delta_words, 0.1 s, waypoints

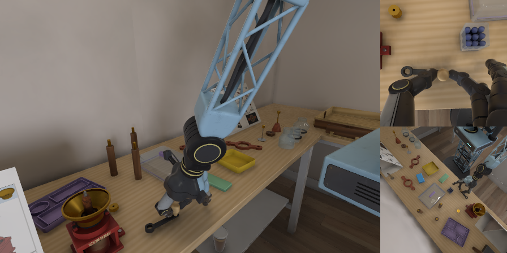R -46 424 484, -26 91 32, 78 0 63, 20, tips 0 -24 176, 30 96 176, 0 19 178, -30 94 176. Camera 467, 0 34 94, 100 1 0

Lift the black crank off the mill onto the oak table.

R down 8 close 15t500509497i500500500m500487495r500500500
